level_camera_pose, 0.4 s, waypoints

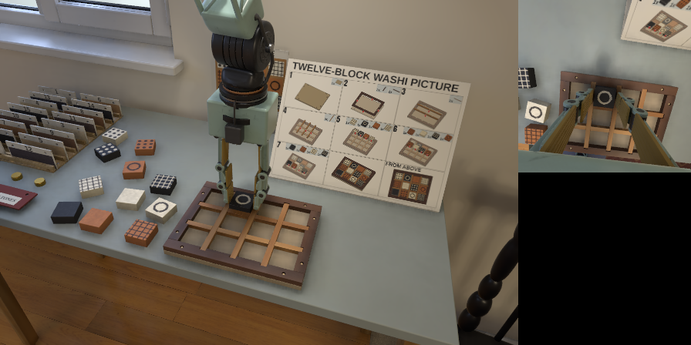R -20 562 659, 0 100 -1, 96 0 -29, 57. Camera 614, 2 60 80, 100 -3 0
R495640415500600499596500471057

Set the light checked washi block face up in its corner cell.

R493636415500600500595500470057
